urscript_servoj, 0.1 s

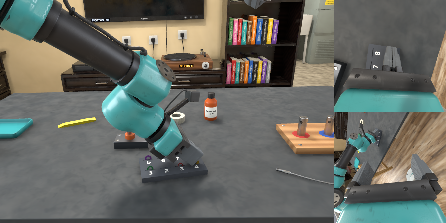R joints -8 -10 141 -49 13 -106, 446 -276 1145, 65 19 -74, -30 -83 -47, 94. L joints -17 65 71 33 19 108, 786 -72 835, 40 -58 -70, -82 -57 0, 0. Camera 295 -247 1155, 83 40 -38, 42 -91 -3
servoj([-0.1457, -0.1728, 2.4692, -0.8600, 0.2245, -1.8457]) # right
rq_move(0) # right
servoj([-0.2945, 1.1270, 1.2323, 0.5767, 0.3287, 1.8895]) # left
rq_move(255) # left

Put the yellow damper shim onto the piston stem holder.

servoj([-0.2968, 1.1211, 1.2349, 0.5691, 0.3307, 1.8993]) # left
